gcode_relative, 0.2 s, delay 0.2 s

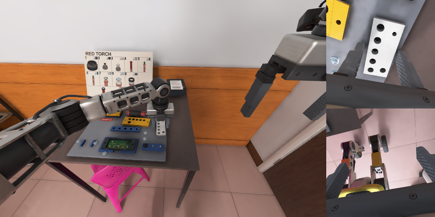R 301 -205 313, 0 0 -100, 0 -100 0, 110. L 493 40 31, 0 0 -100, 10 -99 0, 53. Base. Camera 124 5 461, 75 5 -66, 6 -100 0

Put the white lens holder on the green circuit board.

T2 G91 G1 X0.0 Y0.0 Z0.0 A0.0 B0.0 C0.0 S33.7
